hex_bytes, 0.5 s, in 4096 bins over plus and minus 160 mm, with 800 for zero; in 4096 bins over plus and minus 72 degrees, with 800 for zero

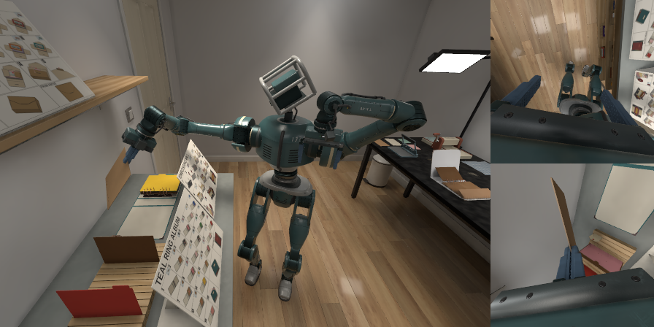R -452 423 751, -57 78 -24, 65 62 44, 0. L 262 378 681, 0 100 0, -94 0 34, 110. Base. Camera 1649, 1 50 87, 100 -2 0

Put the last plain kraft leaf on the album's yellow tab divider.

800800800800800800FFF80080080080080080000065473F78A
